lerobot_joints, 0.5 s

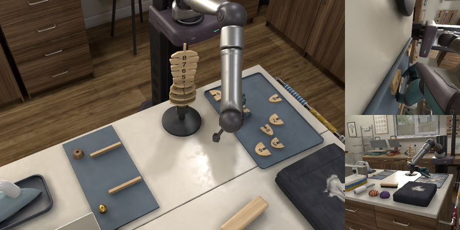R joints 8 73 -23 58 -136 -114 -51, 528 -29 893, 3 81 -58, -100 4 0, 28, tips 13 19 124, 14 81 125, 6 44 74, -10 40 67, -21 39 60. Torso joints 714. Base. Camera 1203 -766 1950, -56 34 -75, 51 86 1
{"j1.pos": 7.8, "j2.pos": 72.8, "j3.pos": -22.5, "j4.pos": 57.5, "j5.pos": -135.7, "j6.pos": -114.2, "j7.pos": -50.7, "grip.pos": 29, "thumb_x.pos": 12.7, "thumb_y.pos": 19.1, "thumb_z.pos": 124.3, "index_x.pos": 13.8, "index_y.pos": 81.0, "index_z.pos": 124.9, "middle_x.pos": 6.1, "middle_y.pos": 43.6, "middle_z.pos": 74.5, "ring_x.pos": -9.7, "ring_y.pos": 40.4, "ring_z.pos": 66.6, "little_x.pos": -21.5, "little_y.pos": 39.4, "little_z.pos": 60.0, "t1.pos": 713.7, "forward.pos": 0.0, "left.pos": 0.0, "turn_left.pos": 0.0}

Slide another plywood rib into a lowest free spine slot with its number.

{"j1.pos": 7.8, "j2.pos": 72.9, "j3.pos": -22.6, "j4.pos": 57.7, "j5.pos": -135.7, "j6.pos": -113.9, "j7.pos": -50.8, "grip.pos": 11, "thumb_x.pos": 15.5, "thumb_y.pos": 28.0, "thumb_z.pos": 122.9, "index_x.pos": 15.8, "index_y.pos": 72.0, "index_z.pos": 124.5, "middle_x.pos": 6.1, "middle_y.pos": 43.6, "middle_z.pos": 72.5, "ring_x.pos": -9.7, "ring_y.pos": 40.4, "ring_z.pos": 64.1, "little_x.pos": -21.0, "little_y.pos": 39.4, "little_z.pos": 58.0, "t1.pos": 713.5, "forward.pos": 0.0, "left.pos": -0.1, "turn_left.pos": 0.0}
